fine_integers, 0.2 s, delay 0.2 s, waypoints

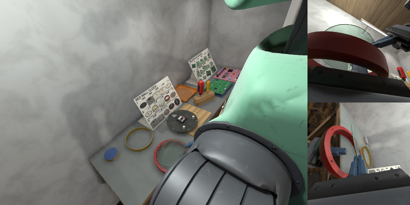R 375 -140 107, 68 68 -29, 35 4 93, 1. L 384 -90 42, 46 -13 88, -27 -96 0, 0. Base. Camera 68 314 888, 61 -52 -60, -72 -67 -16
37493,-13951,10742,11074,19969,16327,132,38426,-9042,4194,7119,-1010,27898,0,0,0,0

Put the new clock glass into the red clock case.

37573,-13991,7988,10999,19906,16313,0,38445,-9011,4141,7159,-1092,27786,0,-13,-21,5
